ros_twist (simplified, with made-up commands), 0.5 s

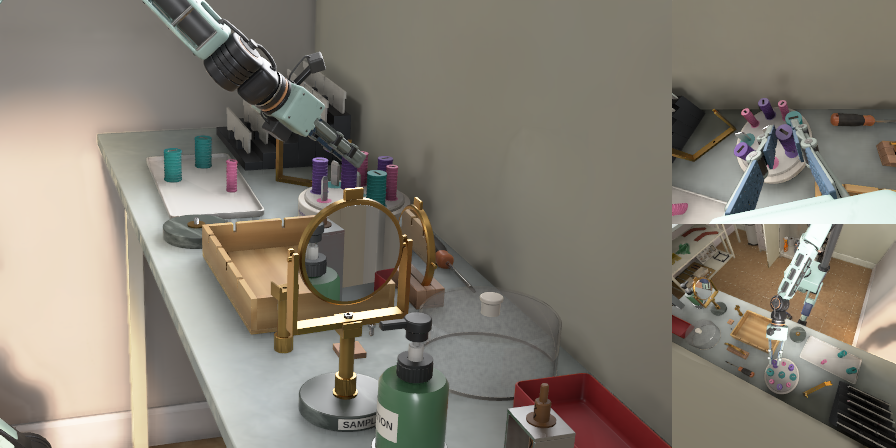R 695 160 143, 73 28 -62, 36 -93 1, 26. Base. Camera 190 -1550 678, 26 90 -35, 96 -26 3

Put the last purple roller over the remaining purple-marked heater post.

twist: {linear: {x: 0.000, y: 0.000, z: -0.056}, angular: {x: 0.00, y: 0.01, z: -0.01}}
gripper: {position: 0.016}
cmd_vel: {linear: {x: 0.000, y: 0.000}, angular: {z: 0.000}}
